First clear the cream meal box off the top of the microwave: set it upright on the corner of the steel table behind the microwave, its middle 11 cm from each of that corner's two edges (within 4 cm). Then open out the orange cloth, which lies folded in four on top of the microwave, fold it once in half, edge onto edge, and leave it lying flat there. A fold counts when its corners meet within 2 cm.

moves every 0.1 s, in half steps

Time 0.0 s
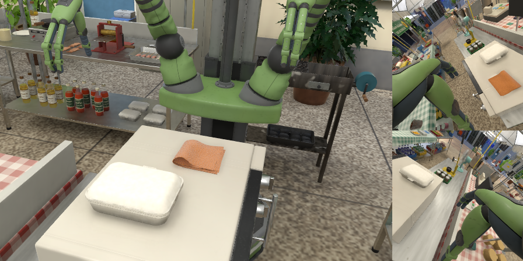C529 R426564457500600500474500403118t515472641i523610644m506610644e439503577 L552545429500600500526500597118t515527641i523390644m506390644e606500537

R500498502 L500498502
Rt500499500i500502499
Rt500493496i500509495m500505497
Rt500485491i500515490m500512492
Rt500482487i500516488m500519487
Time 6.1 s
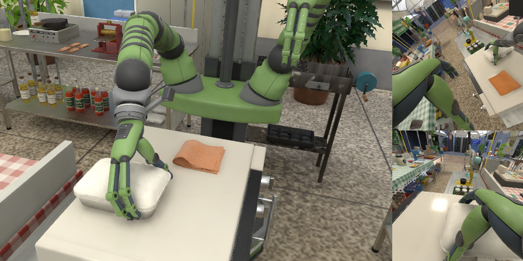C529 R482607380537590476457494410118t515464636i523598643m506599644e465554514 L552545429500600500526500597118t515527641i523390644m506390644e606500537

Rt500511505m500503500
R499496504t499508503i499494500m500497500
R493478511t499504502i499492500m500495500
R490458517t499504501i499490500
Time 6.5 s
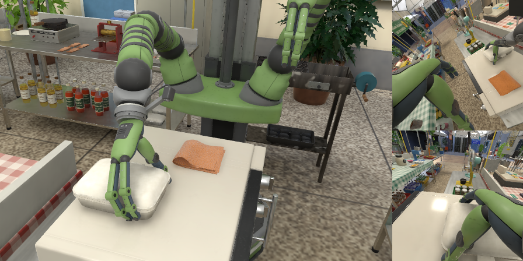C529 R482607381537590476457494410113t515474641i523601644m506602644e465554514 L552545429500600500526500597118t515527641i523390644m506390644e606500537

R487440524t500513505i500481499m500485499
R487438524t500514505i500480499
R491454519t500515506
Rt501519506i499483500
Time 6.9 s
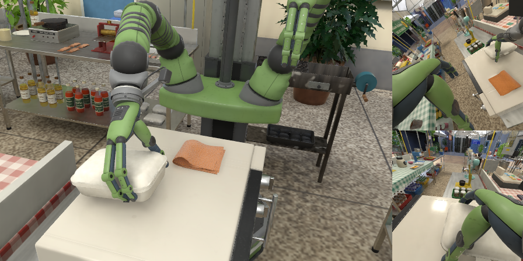C529 R480598384538589476457494410114t515470640i523599643m507600644e463547517 L552545429500600500526500597118t515527641i523390644m506390644e606500537

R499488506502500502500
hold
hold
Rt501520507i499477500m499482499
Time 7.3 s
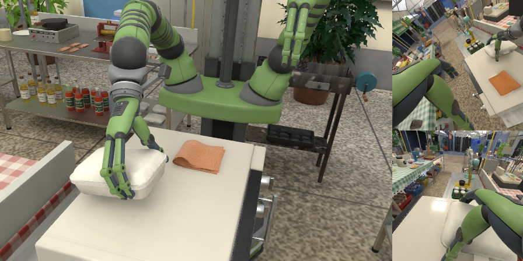C529 R480597384537590477457494410118t515469639i523604643m507605644e463547517 L552545429500600500526500597118t515527641i523390644m506390644e606500537

hold
R503504504
R511518505
R515532504
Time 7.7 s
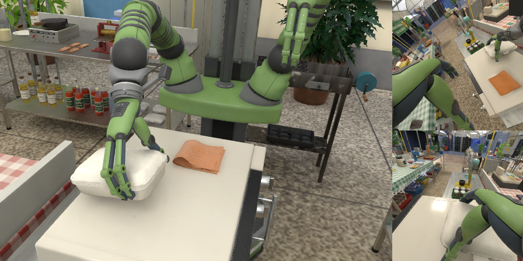C529 R481598384537590477457494410118t516468638i523604643m506605644e463547517 L552545429500600500526500597118t515527641i523390644m506390644e606500537

R517538506
R513536504
R507534505
R503528504498500500500t500510505i500488501m500491500
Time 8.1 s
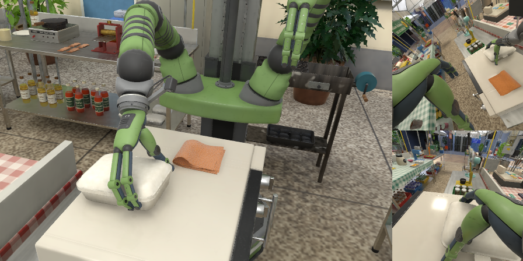C529 R483603384537590477457494410118t516468638i523604643m506605644e464547517 L552545429500600500526500597118t515527641i523390644m506390644e606500537

Rt499500500i500501500m501500500
R500508502t499499499m500501500
Rt499499499i500502500m500502501
Rt500499499i500502500m500502500
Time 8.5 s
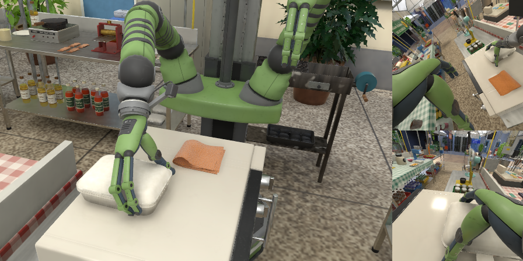C529 R483606385537590476457494410118t516464636i523606643m506607644e464548517 L552545429500600500526500597118t515527641i523390644m506390644e606500537

Rt500499499i500502500m500502500
Rt500492493i500509498m500510495
Rt499488491i500515494m500514492
Rt499486488i500515493m500512493
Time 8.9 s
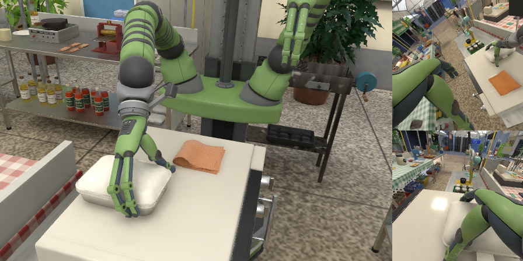C529 R483607384537590476457494410118t516457630i523616641m506616640e464548517 L552545429500600500526500597118t515527641i523390644m506390644e606500537

Rt499493496i500507496m500506497
Rt500499501
Rt500504504
Rt500504504
Rt500504503i500499500
Rt500504504
Rt500504504
Rt500504503
hold
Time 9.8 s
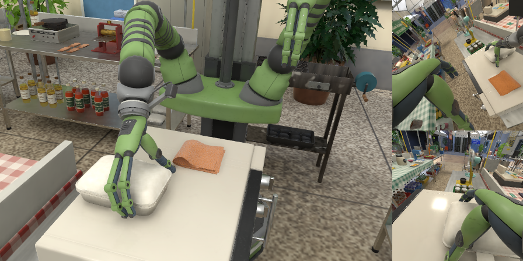C529 R483607384537590476457494410118t515459634i523622637m506622637e464548517 L552545429500600500526500597118t515527641i523390644m506390644e606500537

Rt500502501
Rt500501501
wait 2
R485498508
R469498510
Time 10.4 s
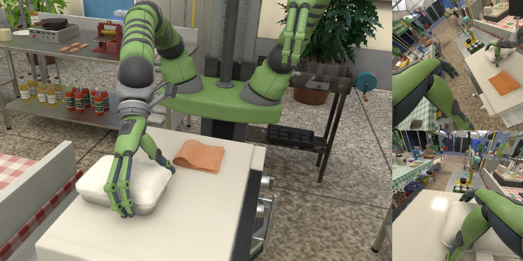C529 R482607385537590476457494410118t516460635i523622637m506622637e464547517 L552545429500600500526500597118t515527641i523390644m506390644e606500537

R457498514
R457500514
R469500510
hold
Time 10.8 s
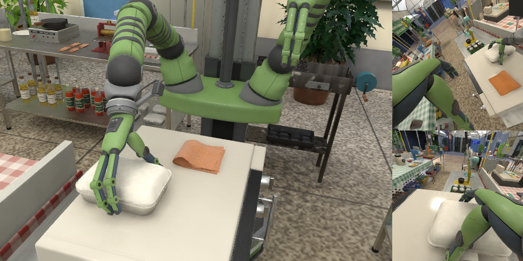C529 R476607386537590476457494410118t516460635i523622637m506622637e460546518 L552545429500600500526500597118t515527641i523390644m506390644e606500537

hold
R499498504t500501501i500498502m500497502
Rt500507503i500492505m500491505
Rt499509505i500488507m500487507
